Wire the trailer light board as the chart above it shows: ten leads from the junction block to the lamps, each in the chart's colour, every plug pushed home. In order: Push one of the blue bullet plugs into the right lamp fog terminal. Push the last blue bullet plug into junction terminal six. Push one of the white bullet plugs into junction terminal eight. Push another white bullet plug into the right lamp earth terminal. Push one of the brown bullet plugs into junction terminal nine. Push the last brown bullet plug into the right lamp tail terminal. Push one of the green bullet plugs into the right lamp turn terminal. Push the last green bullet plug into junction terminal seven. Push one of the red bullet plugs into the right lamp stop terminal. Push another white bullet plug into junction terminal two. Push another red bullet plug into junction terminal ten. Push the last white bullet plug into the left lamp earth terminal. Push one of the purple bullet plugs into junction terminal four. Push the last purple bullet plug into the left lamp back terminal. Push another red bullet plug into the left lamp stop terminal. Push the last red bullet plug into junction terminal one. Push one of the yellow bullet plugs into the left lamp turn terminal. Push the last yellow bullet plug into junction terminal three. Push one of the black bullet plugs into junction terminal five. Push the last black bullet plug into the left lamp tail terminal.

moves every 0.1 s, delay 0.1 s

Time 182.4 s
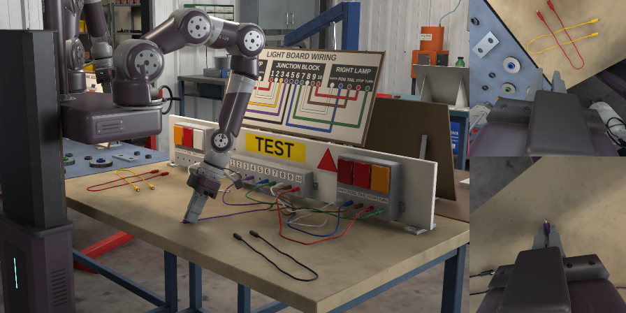C511 R469624647461591485465500593011e506504663 L395563778514599499496500400021e381451736

R500488504
R499473510501502499500
R496463522501509498500
R493461533501518497500
R492465545501526494500
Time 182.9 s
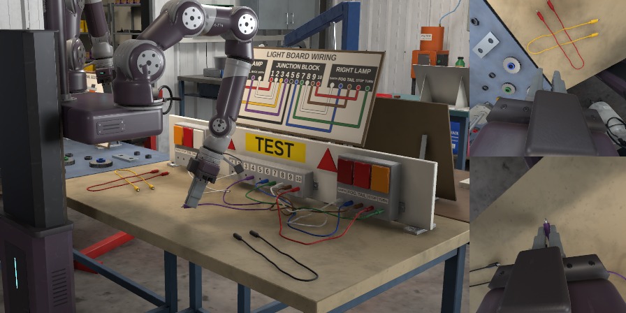C511 R468613654463592489473501596011e501493665 L395563778514599499496500400021e381451736

R492470554501531493500
R491476559501535493500
R491481561501537494500
R492485562500540495500
R492487562500543497500
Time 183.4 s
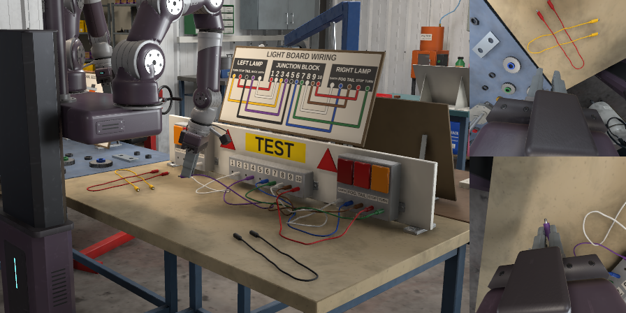C511 R464600684475597507532501595011e479476674 L395563778514599499496500400021e381451736

R492490562501544499500
R492494562502545501500
R492497561501545501500
R493499560501545500500
R492502557501543500500
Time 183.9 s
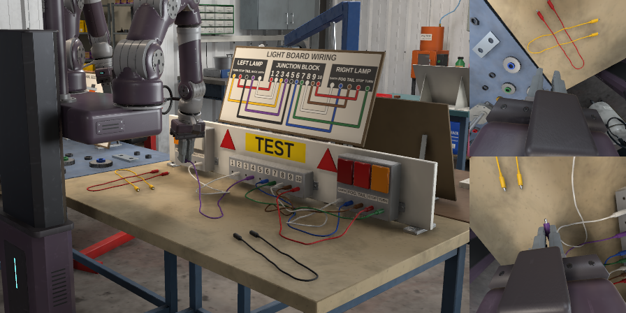C511 R460598716490597521591501542011e463474687 L395563778514599499496500400021e381451736

R492504556502540500500
R493506557504539500500
R494508558506538499500
R495509558507537498500
R496511556508535497500
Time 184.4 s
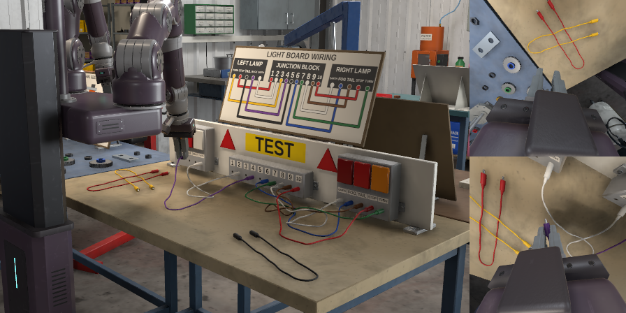C511 R456603749511596527594499465011e447486701 L395563778514599499496500400021e381451736

R498516553509534496500
R501520548508531495500
R504519535506522496500
R505515522504512498500
R504508509503505499500
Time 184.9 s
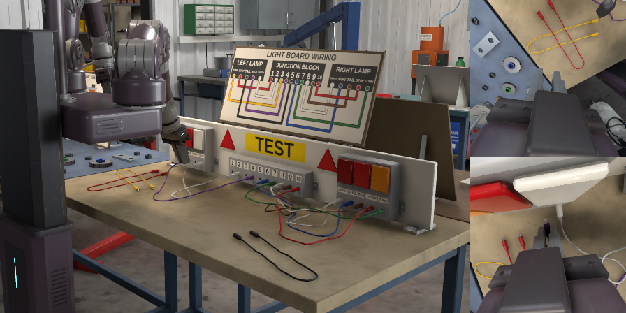C511 R456612770529592527570499428011e441506706 L395563778514599499496500400021e381451736

R502502502
hold
hold
hold
hold
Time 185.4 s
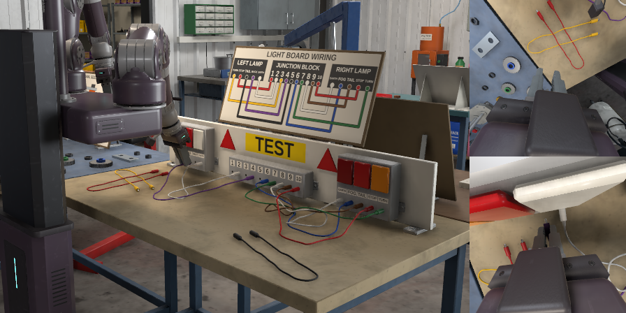C511 R457613771530591528568500427011e441511707 L395563778514599499496500400021e381451736

R501499498
hold
R501498498
hold
hold
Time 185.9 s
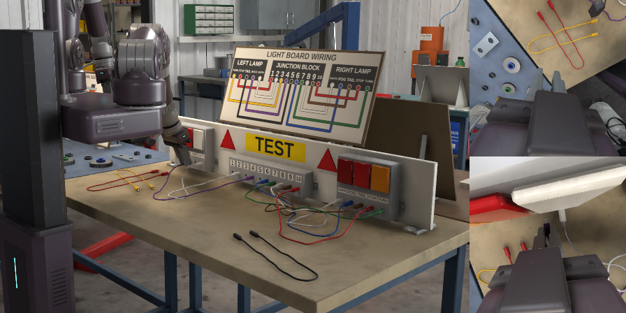C511 R458613771530591528568500427011e441511707 L395563778514599499496500400021e381451736

hold
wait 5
R504499502
R507498505
R507498506
R506498505
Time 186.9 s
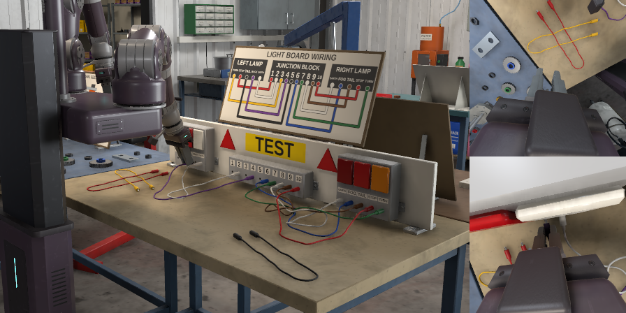C511 R459613773530591527568500426011e442512707 L395563778514599499496500400021e381451736

R507499505
R509498506
R510496507
R511495509
R511498509
